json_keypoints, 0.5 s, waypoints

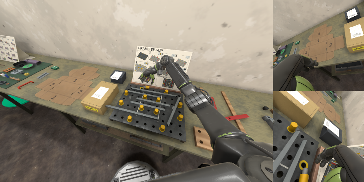R 646 -198 927, 4 0 -100, 54 84 2, 56, tips 15 11 125, 24 83 126, 7 82 126, -10 40 66, -21 39 60. L 303 432 1179, 0 0 -100, -100 0 0, 96, tips 15 12 123, 21 -106 124, 4 -106 125, -13 -107 122, -28 -104 102. Base. Head -10 45. Camera 102 -13 1390, 70 -12 -71, -18 -98 0
{"right": {"points": [640.7, -197.8, 1047.3, 625.1, -230.1, 926.5, 666.4, -165.7, 928.3], "thumb": [14.9, 10.9, 124.5], "index": [24.2, 82.8, 125.7], "middle": [6.7, 82.0, 125.6], "ring": [-9.7, 39.9, 65.9], "little": [-21.3, 38.9, 59.8]}, "left": {"points": [303.0, 431.8, 1298.6, 244.9, 431.7, 1178.7, 360.9, 431.8, 1178.6], "thumb": [15.1, 12.0, 123.1], "index": [21.1, -105.7, 124.2], "middle": [4.0, -106.2, 125.3], "ring": [-12.5, -106.9, 121.5], "little": [-28.1, -104.4, 102.2]}, "base": [0.0, 0.0, 0.000], "head": [-0.176, 0.784]}

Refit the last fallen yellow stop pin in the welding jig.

{"right": {"points": [649.2, -234.5, 1045.0, 609.7, -219.8, 926.3, 678.1, -186.4, 932.2], "thumb": [15.0, 10.1, 124.5], "index": [24.1, 82.6, 125.7], "middle": [6.7, 82.0, 125.7], "ring": [-9.7, 39.8, 65.8], "little": [-21.3, 38.4, 59.1]}, "left": {"points": [302.7, 431.5, 1298.7, 244.8, 431.4, 1178.6, 360.8, 431.5, 1178.8]}, "head": [-0.175, 0.784]}
